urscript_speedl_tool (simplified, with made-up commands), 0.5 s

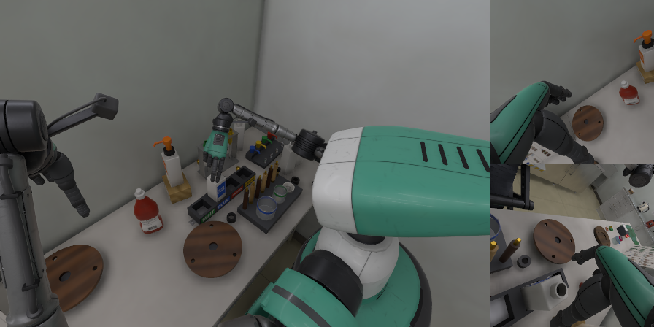R -61 588 586, -14 99 0, -6 -1 -100, 96, tips 16 -12 123, 23 104 125, 6 106 125, -10 40 68, -21 38 61. L -288 328 254, 1 100 1, 74 0 -67, 96, tips 15 12 123, 21 -106 124, 4 -106 125, -13 -107 122, -28 -104 102. Base. Camera 800, 5 69 72, 100 -7 0

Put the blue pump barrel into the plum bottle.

right: speedl(in_tool([-0.012, -0.042, -0.021, 0.05, 0.03, 0.36]), a=5)
right: rq_move(78)
right: set_thumb([0.000, 0.042, 0.002])
right: set_index([0.001, -0.029, 0.001])
right: set_middle([0.000, -0.040, 0.000])
right: set_ring([0.000, 0.000, -0.003])
right: set_little([0.000, 0.002, -0.001])
left: speedl(in_tool([0.000, 0.000, 0.000, 0.00, 0.00, 0.00]), a=5)
left: rq_move(0)
left: set_thumb([0.000, 0.000, 0.000])
left: set_index([0.000, 0.000, 0.000])
left: set_middle([0.000, 0.000, 0.000])
left: set_ring([0.000, 0.000, 0.000])
left: set_little([0.000, 0.000, 0.000])
set_base([0.000, 0.000, 0.000])
